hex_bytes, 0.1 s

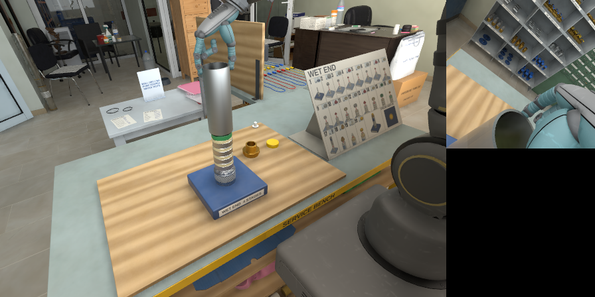R -26 132 508, 0 100 0, -97 0 -26, 36, tips 12 7 105, 13 72 106, 6 38 52. Base. Camera 1273, -4 56 83, 100 7 0

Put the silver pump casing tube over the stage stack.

7FF7FE81A800800800BE1800800800800800800800800800800800800
